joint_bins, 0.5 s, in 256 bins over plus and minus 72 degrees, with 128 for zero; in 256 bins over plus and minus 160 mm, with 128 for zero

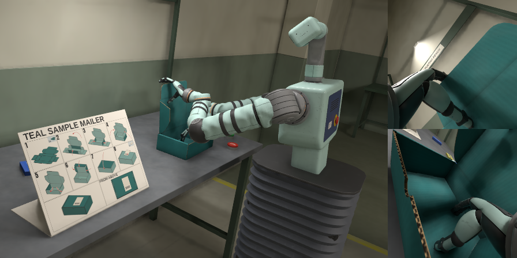R joints 61 38 -66 84 63 -52 49, 557 -57 794, -4 9 -99, 86 52 1, 70, tips 13 -2 104, 17 80 105, 3 80 103. L joints 61 26 -51 90 -13 -77 103, 672 50 1045, 86 4 -50, -50 -2 -86, 81, tips 12 11 103, 18 -89 104, 3 -90 105. Torso joints 240. Base. Camera -279 1414 1441, 47 -82 -32, -84 -53 14

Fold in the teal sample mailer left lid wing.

128 128 128 128 128 128 127 217 128 128 128 128 128 128 128 128 128 115 128 120 139 99 118 144 255 128 128 128 128 128 128 128 128 128 128 128 128 128
